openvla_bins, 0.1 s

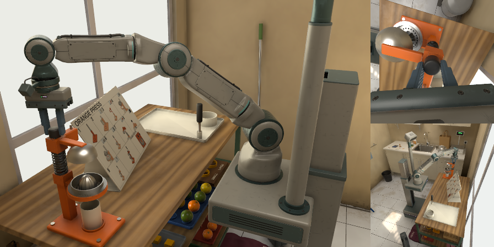R -367 19 929, 1 92 39, -100 -2 8, 31. Base. Camera 702, -1 -92 -40

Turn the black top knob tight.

128 128 128 128 168 144 58 128 128 128
